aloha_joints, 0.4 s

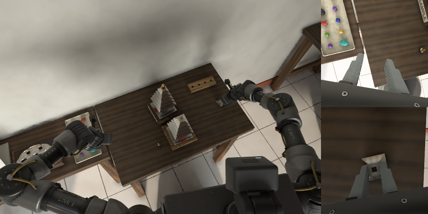R joints 74 21 -123 46 -28 10 -78, 703 -288 817, 34 17 -93, 45 -89 0, 21. L joints 112 66 -123 124 -59 -14 -49, 477 399 1052, 35 -7 -93, -20 -98 0, 40. Torso joints 848. Base. Camera 39 190 2095, 47 -6 -88, -17 -99 -2
[1.954, 1.160, -2.149, 2.168, -1.033, -0.252, -0.847, 0.36, 1.286, 0.368, -2.149, 0.795, -0.489, 0.174, -1.367, 0.19, 0.848, 0.000, 0.000, 0.000]

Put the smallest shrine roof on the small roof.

[1.954, 1.161, -2.149, 2.169, -1.032, -0.252, -0.848, 0.36, 1.409, 0.456, -2.103, 1.101, -0.585, 0.020, -1.276, 0.00, 0.848, 0.000, 0.000, 0.000]
